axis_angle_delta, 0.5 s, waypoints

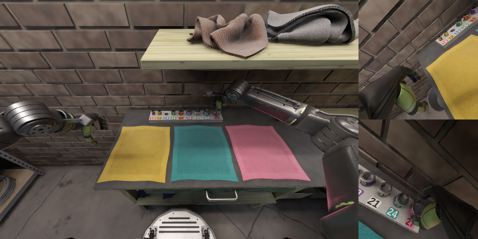R 603 -205 842, -2 0 -100, 100 -1 -2, 31, tips 14 23 124, 24 68 125, 7 69 125, -10 43 56, -22 42 51. L 407 329 887, 0 1 -100, -100 1 0, 60, tips 15 -9 124, 24 -84 125, 6 -84 125, -10 -40 66, -22 -39 60. Base. Head 0 45. Camera 103 1 1279, 71 0 -71, 0 -100 0

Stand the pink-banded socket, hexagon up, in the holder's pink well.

right position: 0.0 0.0 0.0; gripper: 4.8; thumb: 0.0 -0.8 0.0; index: 0.0 0.9 0.0; middle: 0.0 0.9 0.0; ring: 0.0 -0.2 0.3; little: 0.0 -0.1 0.2
left position: 0.0 0.0 0.0; gripper: 6.0; thumb: 0.0 0.0 0.0; index: 0.0 0.0 0.0; middle: 0.0 0.0 0.0; ring: 0.0 0.0 0.0; little: 0.0 0.0 0.0
base: 0.0 0.0 0.0
head: -0.1 0.0
